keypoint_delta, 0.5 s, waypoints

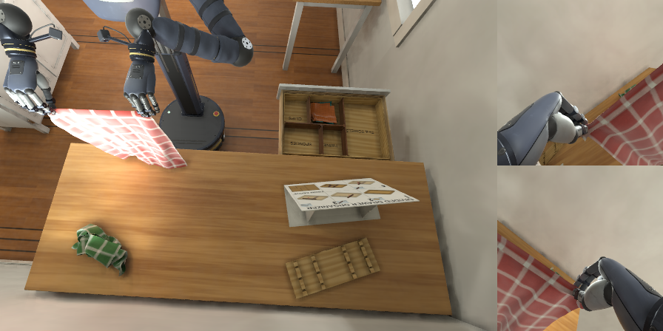R -573 593 364, 2 94 -34, 4 -34 -94, 0, tips 16 42 123, 21 57 125, 5 56 125, -12 52 122, -28 54 109. L -299 594 355, -3 94 -35, 9 35 93, 0, tips 14 -39 125, 21 -51 126, 4 -49 126, -12 -47 121, -27 -49 109. Base. Camera 1202, 1 95 30, 100 -1 0

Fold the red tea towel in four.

R500501496500501501500501501t501510496i499493497m500497498r500501500l500501500 L501502496501499501501499501t502480493i499512496m501505497r500500500l500500500 B454501487
